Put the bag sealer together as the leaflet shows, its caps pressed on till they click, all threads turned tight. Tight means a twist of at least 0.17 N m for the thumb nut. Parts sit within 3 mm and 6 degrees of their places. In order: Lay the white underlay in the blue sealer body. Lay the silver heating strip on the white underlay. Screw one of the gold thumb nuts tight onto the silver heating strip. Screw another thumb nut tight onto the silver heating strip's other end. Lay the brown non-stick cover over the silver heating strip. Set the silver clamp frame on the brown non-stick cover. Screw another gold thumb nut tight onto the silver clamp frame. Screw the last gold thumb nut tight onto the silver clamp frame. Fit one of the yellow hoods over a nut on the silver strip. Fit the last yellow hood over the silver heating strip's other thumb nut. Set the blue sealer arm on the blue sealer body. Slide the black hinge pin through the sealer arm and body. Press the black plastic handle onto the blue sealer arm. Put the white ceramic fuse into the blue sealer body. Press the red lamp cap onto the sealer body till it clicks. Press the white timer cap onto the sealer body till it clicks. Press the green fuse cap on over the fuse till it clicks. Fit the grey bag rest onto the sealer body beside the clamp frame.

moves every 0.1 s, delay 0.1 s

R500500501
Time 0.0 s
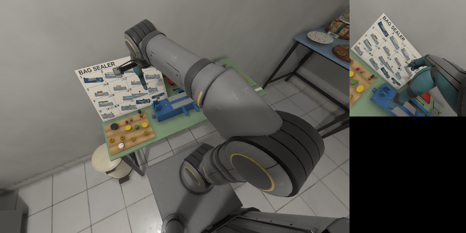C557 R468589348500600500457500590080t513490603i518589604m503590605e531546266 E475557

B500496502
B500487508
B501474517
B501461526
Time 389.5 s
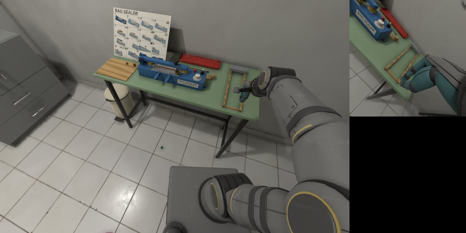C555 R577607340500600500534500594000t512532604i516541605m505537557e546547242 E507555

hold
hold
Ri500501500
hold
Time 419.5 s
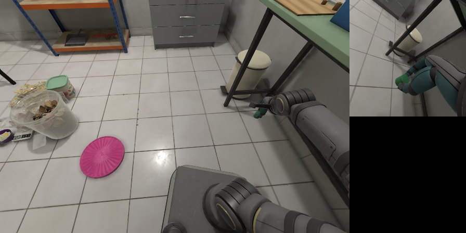C555 R585610333500600500546500589008t513525604i513554605m506538553e568555230 E510555

R499490500
hold
hold
hold
hold
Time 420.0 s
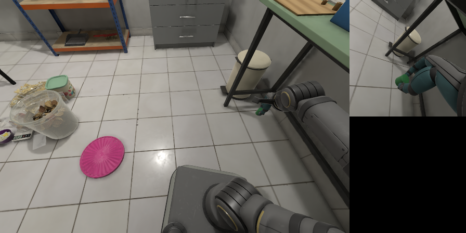C555 R585609332500600500546500589008t513525604i513554605m506538553e569556230 E510555

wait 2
R500498501
R500494501e500494500
R500489501e500489500
R500485500e500483500
R500482500e500480500
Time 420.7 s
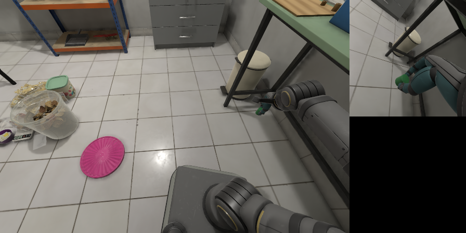C555 R585608333500600500546500589008t513525604i513554605m506538553e569556230 E510555

R501478500e500477500
R501475500e500475500
R501471500e500474500
R500468500e501474499
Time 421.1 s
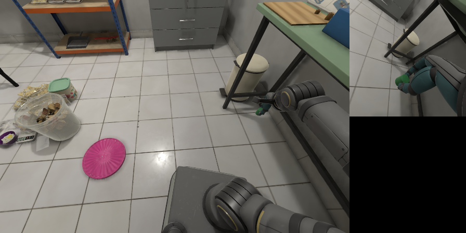C555 R585608332500600500546500589008t513525604i513554605m506538553e569555230 E510555

R500468501e501474500
R500472501e500474500
R500475501e500474500
R500475500e500474500
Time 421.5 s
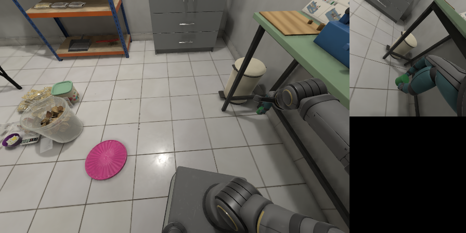C555 R585607332500600500546500589008t513525604i513554605m506538553e570556230 E510555

R500474500e500474500
R500474500e500474500
R500473501e500474500
R500474501e500474500
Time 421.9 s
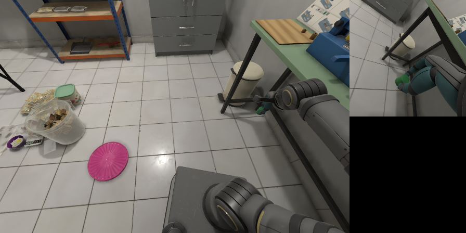C555 R585607332500600500546500589008t513525604i513554605m506538553e570556230 E510555

R500473501e500474500
R500475500e500474500
R501475500e500474500
R501474500e500474500
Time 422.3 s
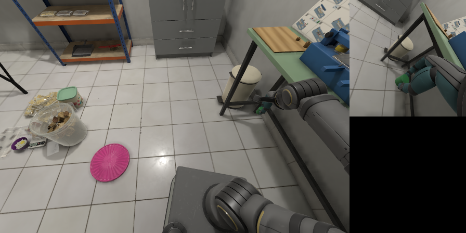C555 R585607332500600500546500589008t513525604i513554605m506538553e570555230 E510555

R501474501e500474500
R500474501e500474500
R500475501e500474500
R500474500e500474500
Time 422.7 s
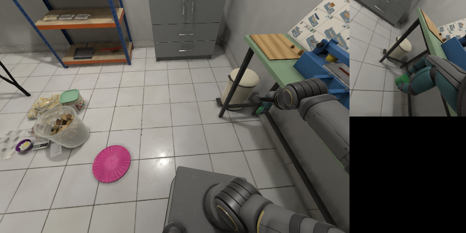C555 R585607332500600500546500589008t513525604i513554605m506538553e570555230 E510555

R500474500e500474500
R500474500e500474500
R500473501e500474500
R500474501e500474500
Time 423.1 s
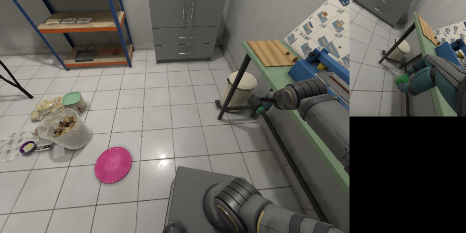C555 R585607332500600500546500589008t513525604i513554605m506538553e570556230 E510555

R500475501e500474500
R501475500e500474500
R501473500e500474500
R501474500e500474500
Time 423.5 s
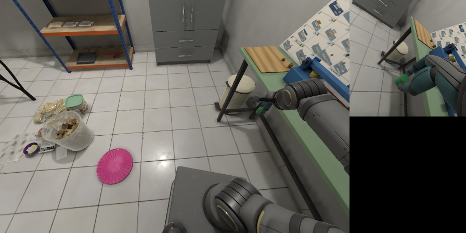C555 R585607332500600500546500589008t513525604i513554605m506538553e570555230 E510555

R500474501e500474500
R500475501e500474500
R500474501e500474500
R500474501e500474500
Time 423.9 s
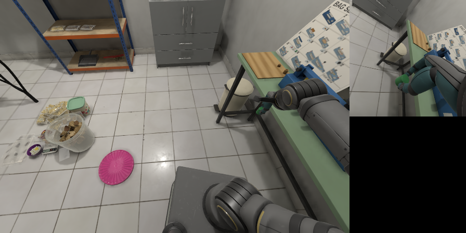C555 R585607332500600500546500589008t513525604i513554605m506538553e570556230 E510555

R500475501e500474500
R500474501e500474500
R501474500e500474500
R501473500e500474499
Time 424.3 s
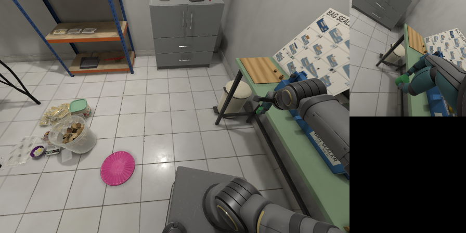C555 R585607333500600500546500589008t513525604i513554605m506538553e570556230 E510555

R501474500e500474499
R500474501e500474500
R500476501e500474500
R500479501e499474500
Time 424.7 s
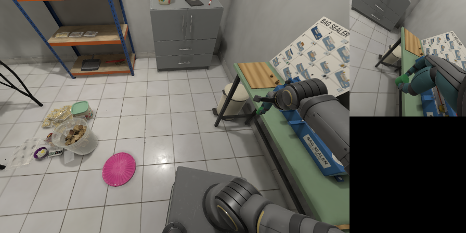C555 R585607332500600500546500589008t513525604i513554605m506538553e570556230 E510555

R500483500e499476500
R500487500e499482500
R500491500e500489500
R501495501
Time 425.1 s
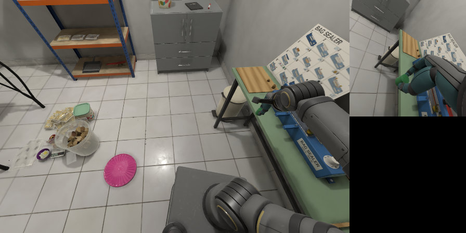C555 R585609332500600500546500589008t513525604i513554605m506538553e569556230 E510555

hold
hold
hold
hold
B500500496
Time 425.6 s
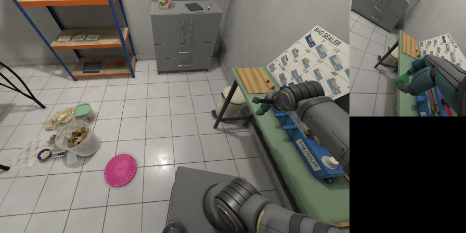C555 R585609332500600500546500589008t513525604i513554605m506538553e570556230 E510555

B500501488
B501502476
B501503465
R500500501 B501503455
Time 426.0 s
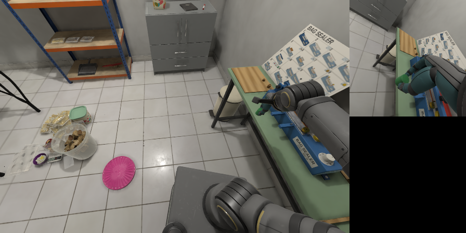C555 R585609332500600500546500589008t513525604i513554605m506538553e570556230 E510555

B501503447
Ri502488496 B502504438
B502505430
B502505424
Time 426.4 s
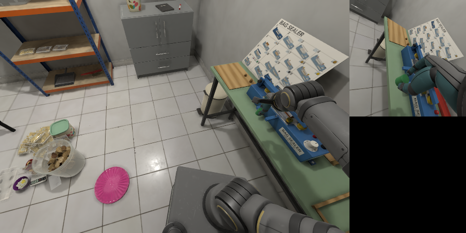C555 R585609332500600500546500589008t513525604i513553605m506538553e570556231 E510555

B502505419
B502506415
B502506412
B502506412
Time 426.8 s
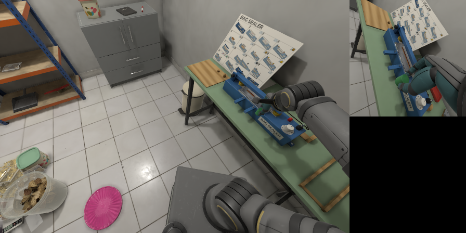C555 R585609332500600500546500589008t513525604i513553605m506538553e570556230 E510555

B502506412
B502506414
B502506417
B502505422
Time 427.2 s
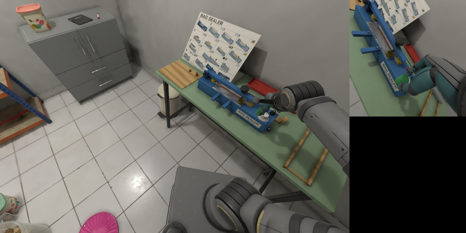C555 R585609332500600500546500589008t513525604i513553605m506538553e570556230 E510555

B502505428
B502505435
B501504443
B501503452
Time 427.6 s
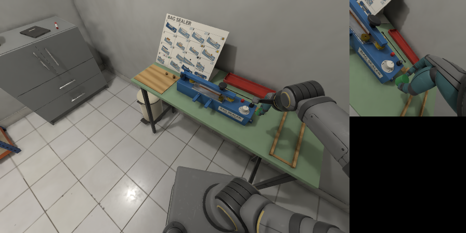C555 R585609332500600500546500589008t513525604i513553605m506538553e570556230 E510555

B501502462
B501502472
B500501483
hold
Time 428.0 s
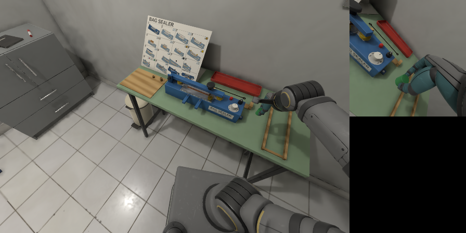C555 R585609332500600500546500589008t513525604i513553605m506538553e570556230 E510555

hold
hold
hold
E487500
E462500
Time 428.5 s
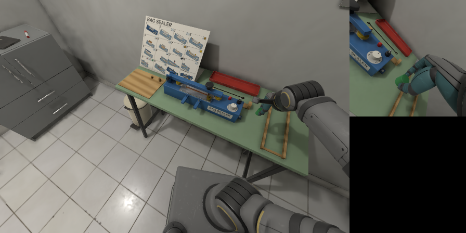C555 R584609333500600500546500589008t513525604i513553605m506538553e570556230 E510555

E431500
E410500
E410500
E434500
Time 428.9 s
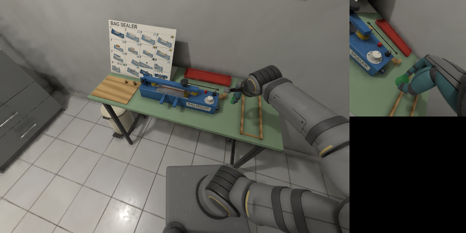C555 R545609356500600500513500599008t513525604i513553605m506538553e566556254 E490555

hold
hold
hold
hold
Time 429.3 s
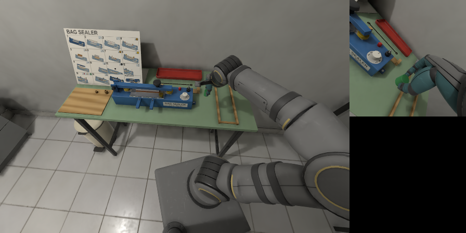C555 R534609359500600500504500600008t513525604i513553605m506538553e564556260 E485555

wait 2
R494503509500496500500
R488506519501492499500
R478510533502486499500
R472514543503481498500
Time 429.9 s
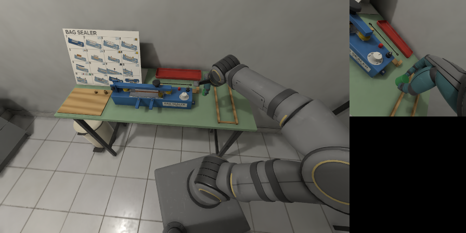C555 R532610363500600500499500600008t513525604i513553605m506538553e562554266 E485555

R467516549504478499500
R467516550504478499500
R473512541504482499500
R480509531503486499500
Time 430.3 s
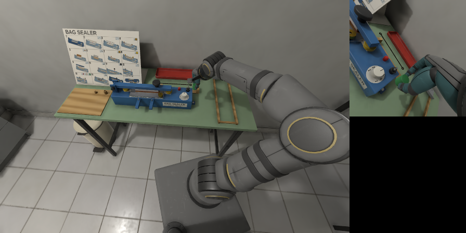C555 R521615379501600504474497597008t513525604i513553605m506538553e560554284 E485555

R489505517
R495503508
hold
hold
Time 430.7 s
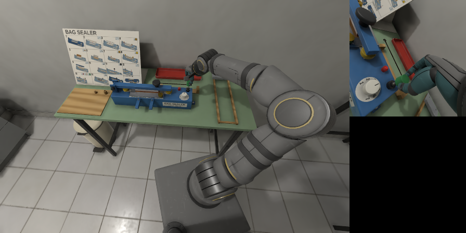C555 R517617385502600506465495594008t513525604i513553605m506538553e560556289 E485555

R500504501501500501500
R500509501500500501500
R499512503495500499500
R498511505489500497500
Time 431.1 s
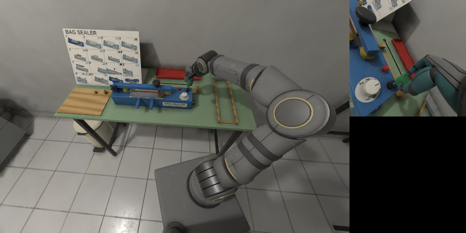C555 R517619385501600506465494594008t513525604i513553605m506538553e560556290 E485555

R497509507487499496500
R498507505489500496500
R500505502493500497500
R501503498498500499500
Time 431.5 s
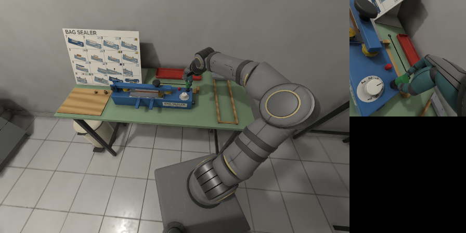C555 R516622386506599492465510593008t513525604i513553605m506538553e559559297 E485555

R502502496503500501500
R502501494509500503500
R502501495512500504500
R502500496513500505500
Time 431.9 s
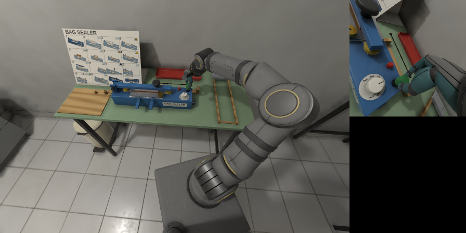C555 R517623385504600497465504594008t513525604i513553605m506538553e559557293 E485555

R501501499509500504500
R500501500
hold
R500501501
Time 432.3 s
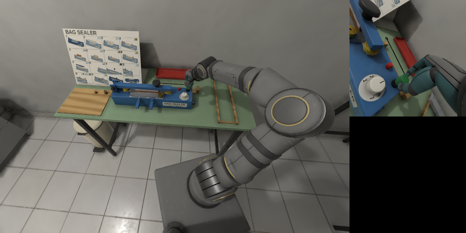C555 R517623385500600507465493593008t513525604i513553605m506538553e560556290 E485555

hold
hold
hold
R500502501t501519494i503481493m500500501
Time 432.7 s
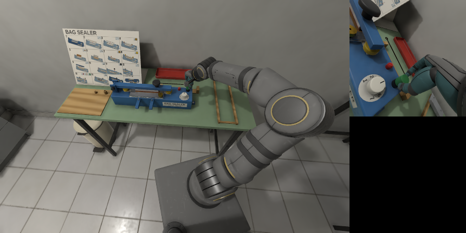C555 R517624385500600507465493593008t513525604i513553605m506538553e560556290 E485555

R500504501t503529487i506472485
R500506500t503530486i506470484
R500506500t504531485i506470484
R500506500m500500499
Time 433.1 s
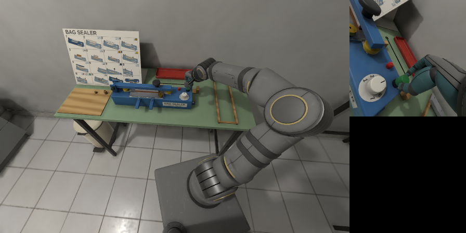C555 R517625385500600507465493593007t512525604i513552605m506537553e559556290 E485555

R500507500
hold
hold
R500503501
R500501501
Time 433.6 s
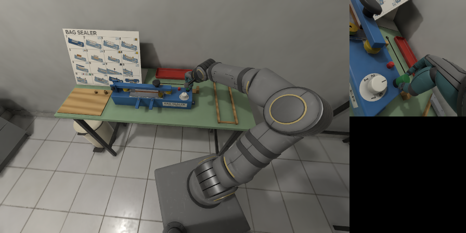C555 R517625385500600507465493593006t512526604i513553605m506537552e559556291 E485555

R500499500
R500498500
hold
hold
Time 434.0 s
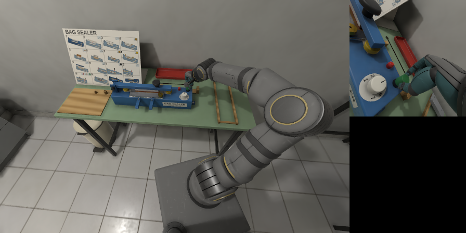C555 R517625385500600507465493593007t512525604i514553605m506537552e559556290 E485555

hold
Rt503516495i503483494
Rt500501500i500499500
Rt500499500i500501500
Rt499499500i499501500
Rt500498499i500501499
Rt500498500i500502500
Rt501493500i500506500m500499504
Rt501495500i500506500m500499506
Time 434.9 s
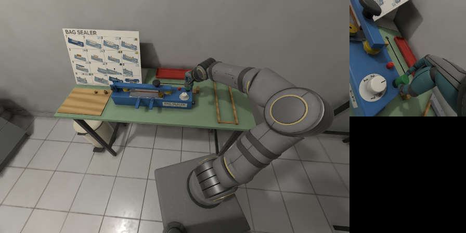C555 R517624385500600507465493593012t512522604i513557605m506537552e559556290 E485555

Rt501496500i500503500m500498506
Rm500500505
R500497501m500501504
R500491500t500500501
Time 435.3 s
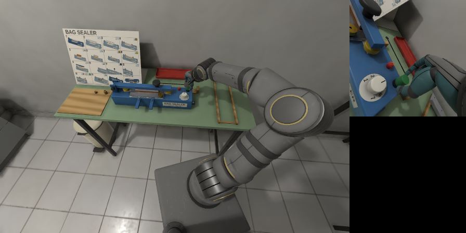C555 R517624385500600507465493593018t513517604i513561605m506536560e559556290 E485555

R500484500m500500502
R500479500
R500480501
R500487501
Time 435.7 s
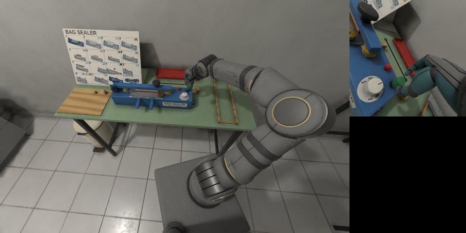C555 R517618385500600507465493593018t513517605i513561605m506536562e560555288 E485555

Re504502500
hold
hold
hold
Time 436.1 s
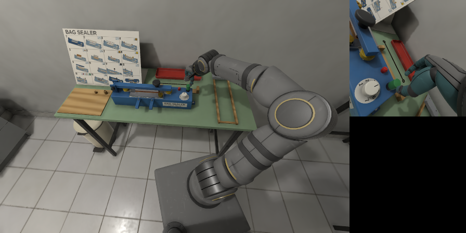C555 R517617385500600507465493593018t513517605i513561605m506536562e561556288 E485555

hold
Rt500499500i499502501m500500501
Rt500493501i500509502m499501510
Rt500484501i502518501m498508527
Rt500476499i503521499m497532539
Rt500478497i505519497m499551532
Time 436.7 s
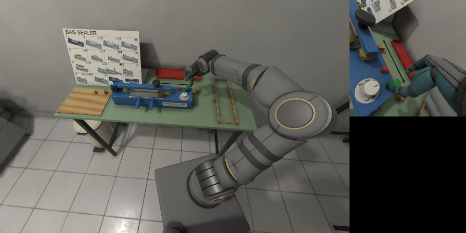C555 R517617385500600507465493593044t513503606i514577607m504544589e561556288 E485555

Rt500486497m500539517
Rm501524502
Rm500511499
Ri500501500
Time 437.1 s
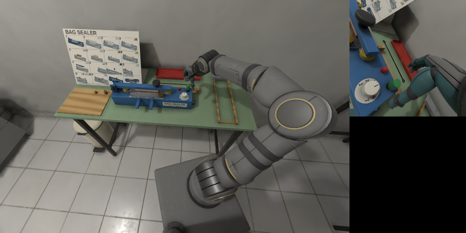C555 R517617385500600507465493593080t513490603i518589604m504584606e561556288 E485555

hold
hold
hold
R508498506500502500500t500505501i500498500m500498500
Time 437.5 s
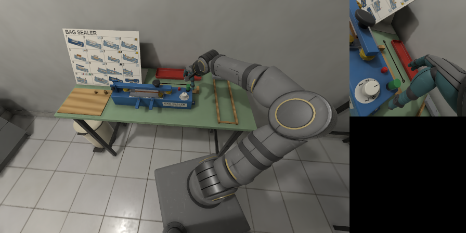C555 R517617385500600507465493593080t513490603i518589604m503590605e561556288 E485555

R517496512499504500500t500512501i500493501m500492500
R531496522499506500500t500517501i500488501m500488500
R540500528498508500500t500514501i500486501m500488500
R546508533499510500500t500513500i500487500m500488500
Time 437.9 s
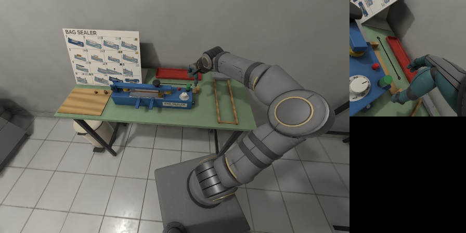C555 R528616392500600505472495596057t513506605i518575606m503577605e563558291 E485555

R548515534498511500500t500513500i500489500m500488500
R548519535499511500500t500512500i500489500m500488500e510520525
R549520534499511500500t500510500i500488500m500488500e511523526
R548521534499511500500t500503500i500490500m500489500e510525527
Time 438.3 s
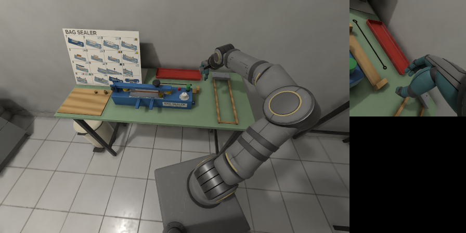C555 R542622403500600503483497599033t513518605i518563606m503564605e566565300 E485555

R548521534499511500500t500503500m500495500e507527527
R548521534499511500500t500499500i500499500m500500499
R549521534499511500500t501509498i500494498m500498499
R548520534499510500500t500502500i500499500m500498500
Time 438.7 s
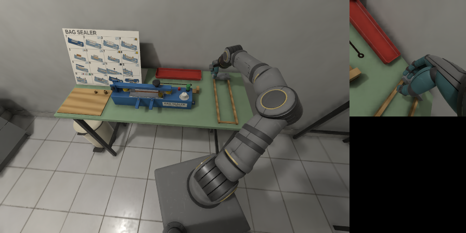C555 R559629414500600501496499600024t513521604i518557605m503559605e568575310 E485555

R545518532499510499500t500506499i500495499m500498500
R536515526500508499500t501513496i499491498m500496499
R525511518500506499500t500498500i500502500m500499500
R514506510i500505501m500500501
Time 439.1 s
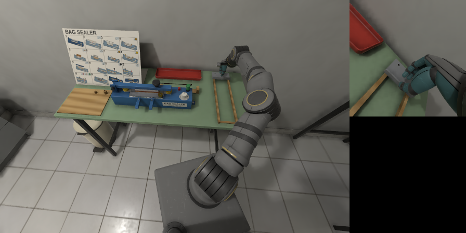C555 R572635424500600500506500600009t514531602i517550604m503555604e566586319 E485555

hold
hold
hold
hold
hold
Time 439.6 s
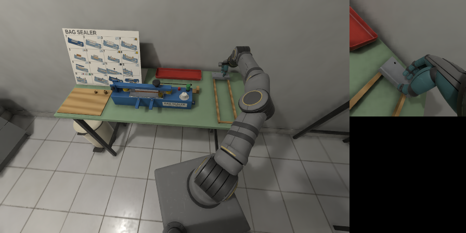C555 R574635425500600500507500600022t513522604i518557605m503557605e565587321 E485555

R500499500
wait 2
R500508500500501500500t500504500i500495500m500495500
R500517500
R500522500i500495500m500494500
R499518500t500503501i500495500m500494500
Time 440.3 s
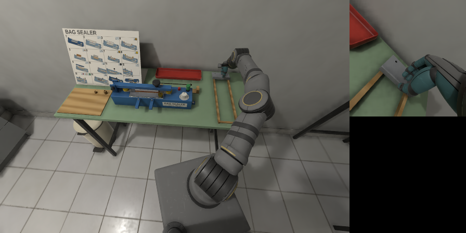C555 R574639425500600500508500600014t513525604i518552605m503552606e566588321 E485555

R499510500t500503501i500495500m500494500
Rt500504500i500495500m500494500
Rt500506500i500495500m500494500
R500500500t500506500i500495500
